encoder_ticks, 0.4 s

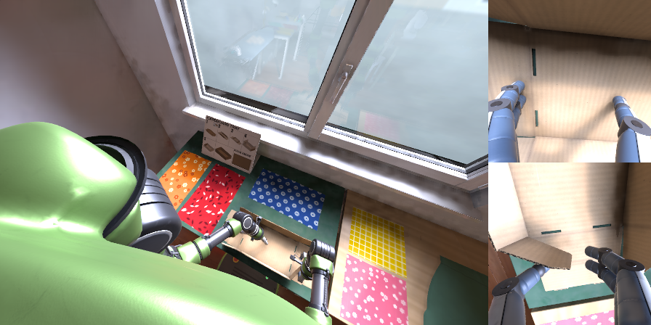R joints -3 -23 100 2 -111 4, 249 -209 54, 11 0 -99, 99 0 11, 45, tips 0 -32 145, 12 31 147, -12 31 146. L joints -25 -21 90 43 -58 96, 274 59 16, 1 0 -100, 1 -100 0, 126, tips 0 75 146, 12 -74 146, -12 -74 147. Torso joints 775. Base. Camera 93 31 1010, 50 25 -82, 45 -89 0
2008,1792,3182,2071,785,2091,45,0,-32,145,12,31,147,-12,31,146,1758,1815,3075,2533,1391,3140,126,0,75,146,12,-74,146,-12,-74,147,775,0,0,2048

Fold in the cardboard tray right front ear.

1883,1822,3163,2147,786,2222,45,0,-32,147,12,31,147,-12,31,147,1761,1818,3053,2541,1396,3118,117,0,69,148,12,-71,147,-12,-68,148,775,0,0,2048
